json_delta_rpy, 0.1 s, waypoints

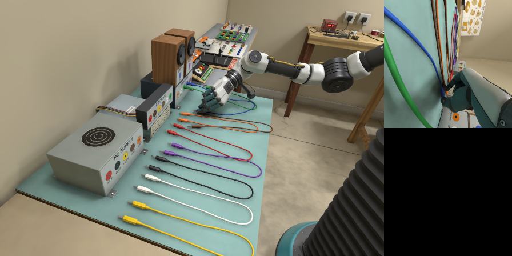R 625 -376 18, 78 -13 -62, 22 97 8, 8, tips 15 30 125, 15 63 126, 6 44 74, -10 40 66, -22 39 60. Base. Camera 776 351 464, -13 -80 -59, -99 12 6

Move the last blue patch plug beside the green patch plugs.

{"arm": {"position": {"x": -1.9, "y": -2.6, "z": -5.8}, "rotation": {"roll": -0.6, "pitch": 0.6, "yaw": -0.2}, "grip": 0.06, "thumb": {"thumb_x": 0.1, "thumb_y": -0.3, "thumb_z": -0.1}, "index": {"index_x": 0.8, "index_y": -7.0, "index_z": -1.7}, "middle": {"middle_x": -0.1, "middle_y": 0.0, "middle_z": 0.1}, "ring": {"ring_x": 0.0, "ring_y": -0.1, "ring_z": -0.1}, "little": {"little_x": 0.9, "little_y": 0.1, "little_z": -1.4}}, "base": {"forward": 0.1, "left": 0.1, "turn_left": 0.0}}
